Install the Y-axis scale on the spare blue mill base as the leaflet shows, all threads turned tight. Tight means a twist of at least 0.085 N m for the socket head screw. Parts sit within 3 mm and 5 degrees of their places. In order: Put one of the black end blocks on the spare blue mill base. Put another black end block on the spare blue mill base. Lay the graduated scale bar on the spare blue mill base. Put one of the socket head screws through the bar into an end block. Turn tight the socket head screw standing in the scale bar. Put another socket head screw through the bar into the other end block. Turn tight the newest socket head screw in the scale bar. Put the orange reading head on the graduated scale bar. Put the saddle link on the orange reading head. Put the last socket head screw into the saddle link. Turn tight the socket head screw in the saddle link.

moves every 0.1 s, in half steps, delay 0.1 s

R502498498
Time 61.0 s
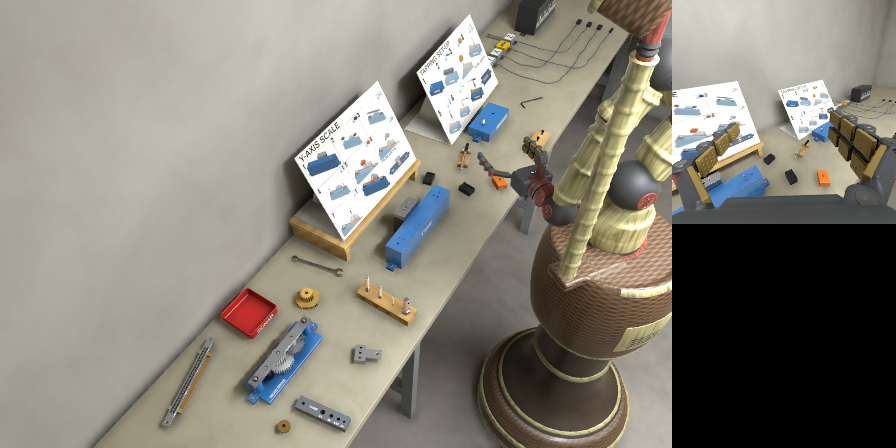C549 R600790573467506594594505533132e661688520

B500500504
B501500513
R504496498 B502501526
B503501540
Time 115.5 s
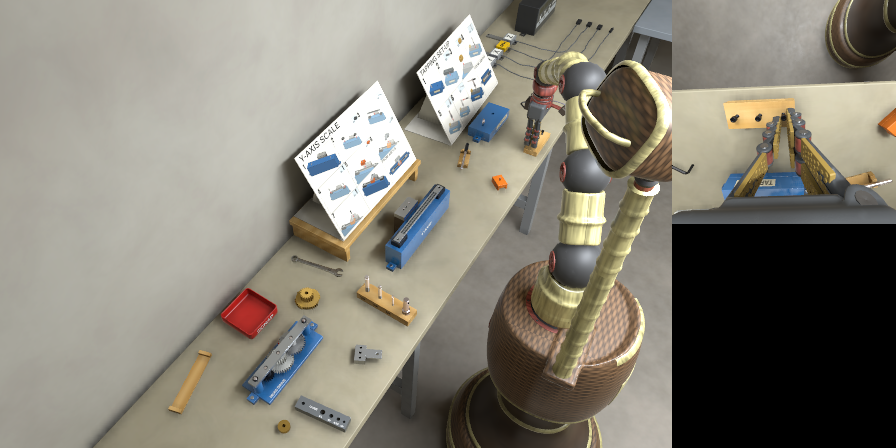C549 R649855653500600500443500418008e640731563

R502474498
R500454496
R500444496
R501452494
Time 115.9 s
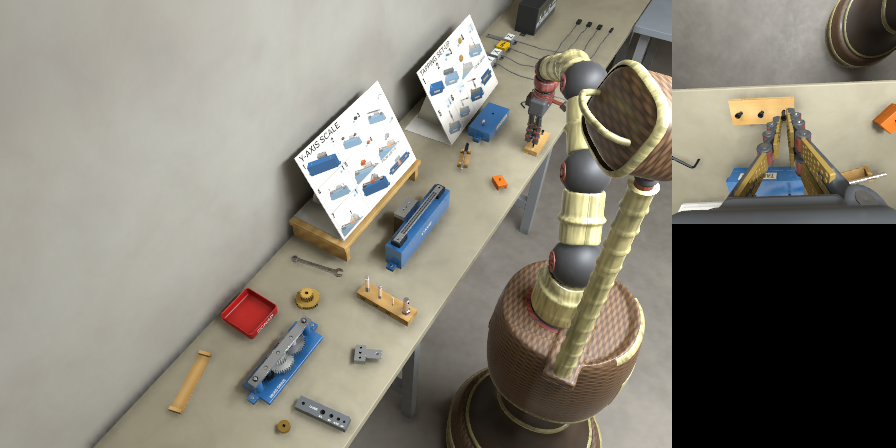C549 R649850653500600500443500418008e640730561

R500470498
hold
hold
hold
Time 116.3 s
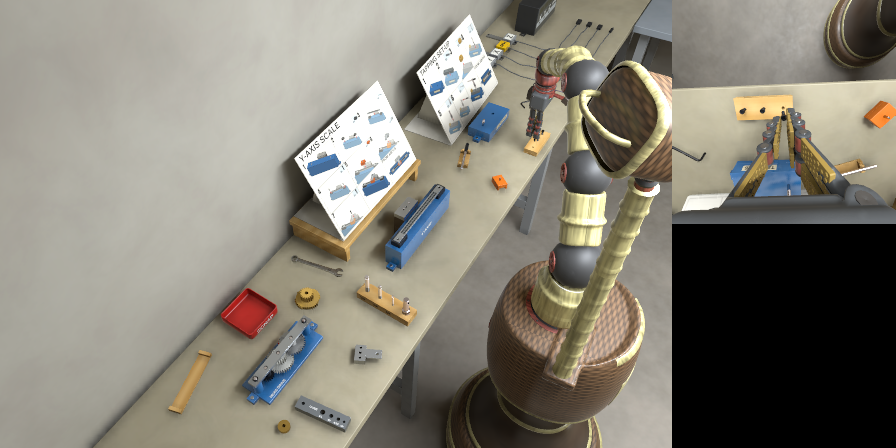C549 R649845653500600500443500418008e640727559

hold
R497472494510492499500
R491448489520482498500
R476418479531468495500
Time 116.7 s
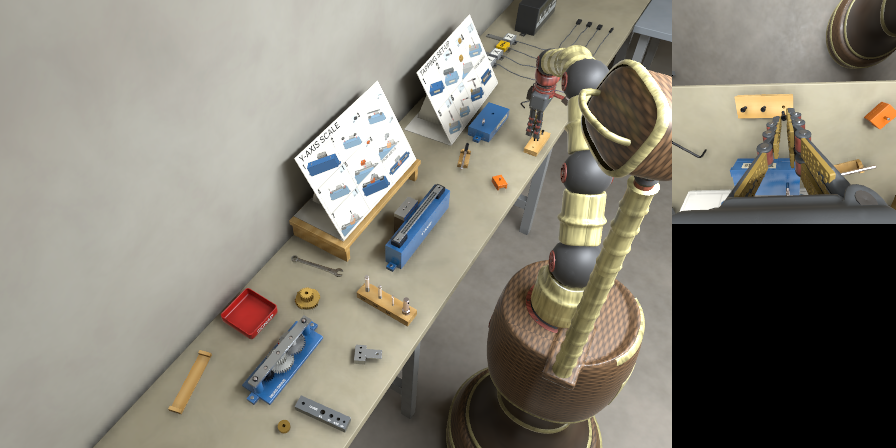C549 R648841653500600506447506415008e639723554

R461408466535454494500
R442414454535440490500
R427434442527432487500
R416462435518428486500
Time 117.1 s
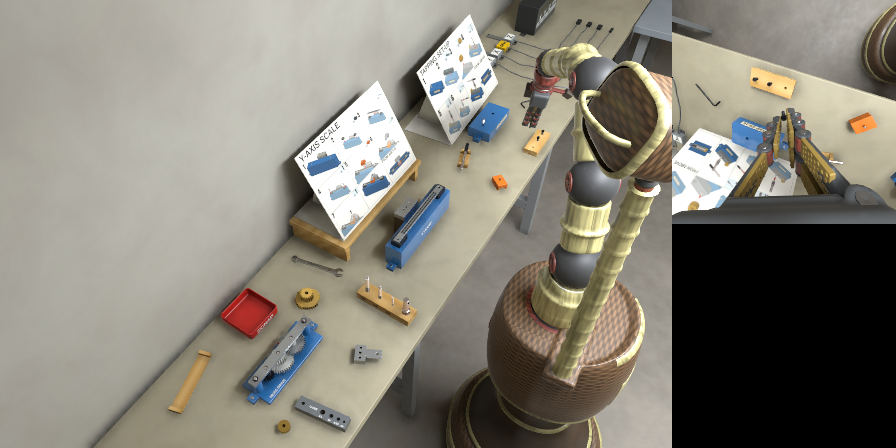C549 R638826644500595530484529406008e634708532

R411478431512428483500
R407490426510428483500
R405492424508430481500
R407494424506430481500
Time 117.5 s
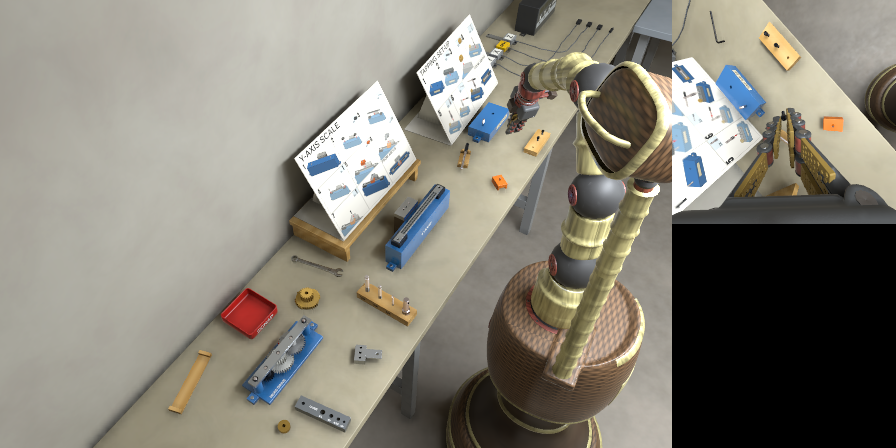C549 R619823630495593536534536413008e629702517

R407494424502428480500
R407496426498428478500
R407498424494428477500
R407500424490428477500
